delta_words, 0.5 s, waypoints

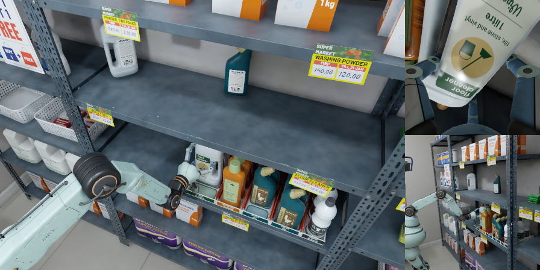R -3 915 838, 51 -1 86, -86 -3 51, 104, tips 0 -64 146, 50 28 147, -50 31 147. Base. Camera 1071, 0 69 72, 100 0 0

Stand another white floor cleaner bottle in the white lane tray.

R down 4 away 2 tipaway 0 close 15t500521500i492482498m497490500
